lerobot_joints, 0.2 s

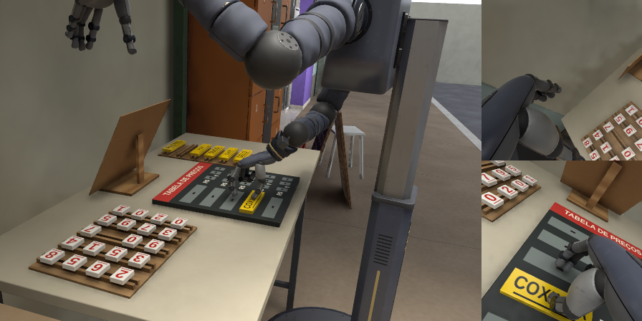R joints 19 -6 -92 89 -22 -77 90, 268 216 896, 5 24 -97, 98 18 9, 40, tips 14 20 123, 24 75 126, 7 75 125, -10 40 66, -21 39 60. L joints 2 73 37 99 76 -92 -1, 432 551 1294, 0 0 -100, -100 0 0, 96, tips 15 12 123, 21 -106 124, 4 -106 125, -13 -107 122, -28 -104 102. Torso joints 880. Base. Camera -164 1169 1344, 41 -86 -32, -89 -44 6
{"right_j1.pos": 18.5, "right_j2.pos": -5.6, "right_j3.pos": -91.8, "right_j4.pos": 88.8, "right_j5.pos": -22.2, "right_j6.pos": -77.3, "right_j7.pos": 90.1, "right_grip.pos": 42, "right_thumb_x.pos": 13.6, "right_thumb_y.pos": 20.2, "right_thumb_z.pos": 123.2, "right_index_x.pos": 24.0, "right_index_y.pos": 75.1, "right_index_z.pos": 125.5, "right_middle_x.pos": 6.5, "right_middle_y.pos": 75.4, "right_middle_z.pos": 125.4, "right_ring_x.pos": -10.0, "right_ring_y.pos": 39.8, "right_ring_z.pos": 65.7, "right_little_x.pos": -21.5, "right_little_y.pos": 39.1, "right_little_z.pos": 59.6, "left_j1.pos": 1.8, "left_j2.pos": 72.6, "left_j3.pos": 36.6, "left_j4.pos": 99.4, "left_j5.pos": 76.0, "left_j6.pos": -92.4, "left_j7.pos": -1.2, "left_grip.pos": 100, "left_thumb_x.pos": 15.0, "left_thumb_y.pos": 12.0, "left_thumb_z.pos": 123.1, "left_index_x.pos": 21.1, "left_index_y.pos": -105.6, "left_index_z.pos": 124.2, "left_middle_x.pos": 4.0, "left_middle_y.pos": -106.2, "left_middle_z.pos": 125.3, "left_ring_x.pos": -12.6, "left_ring_y.pos": -106.9, "left_ring_z.pos": 121.5, "left_little_x.pos": -28.2, "left_little_y.pos": -104.4, "left_little_z.pos": 102.2, "t1.pos": 879.6, "forward.pos": 0.0, "left.pos": 0.0, "turn_left.pos": 0.0}

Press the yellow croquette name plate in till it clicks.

{"right_j1.pos": 18.2, "right_j2.pos": -5.7, "right_j3.pos": -92.5, "right_j4.pos": 85.9, "right_j5.pos": -23.6, "right_j6.pos": -75.7, "right_j7.pos": 91.7, "right_grip.pos": 43, "right_thumb_x.pos": 16.1, "right_thumb_y.pos": 18.1, "right_thumb_z.pos": 125.2, "right_index_x.pos": 24.0, "right_index_y.pos": 74.6, "right_index_z.pos": 125.5, "right_middle_x.pos": 6.5, "right_middle_y.pos": 75.2, "right_middle_z.pos": 125.4, "right_ring_x.pos": -10.0, "right_ring_y.pos": 39.8, "right_ring_z.pos": 65.8, "right_little_x.pos": -20.9, "right_little_y.pos": 39.1, "right_little_z.pos": 59.1, "left_j1.pos": 2.1, "left_j2.pos": 73.2, "left_j3.pos": 35.8, "left_j4.pos": 98.4, "left_j5.pos": 76.5, "left_j6.pos": -91.9, "left_j7.pos": -1.5, "left_grip.pos": 100, "left_thumb_x.pos": 15.0, "left_thumb_y.pos": 12.0, "left_thumb_z.pos": 123.1, "left_index_x.pos": 21.1, "left_index_y.pos": -105.6, "left_index_z.pos": 124.2, "left_middle_x.pos": 4.0, "left_middle_y.pos": -106.2, "left_middle_z.pos": 125.3, "left_ring_x.pos": -12.6, "left_ring_y.pos": -106.9, "left_ring_z.pos": 121.5, "left_little_x.pos": -28.2, "left_little_y.pos": -104.4, "left_little_z.pos": 102.2, "t1.pos": 878.0, "forward.pos": 0.0, "left.pos": 0.0, "turn_left.pos": 0.0}
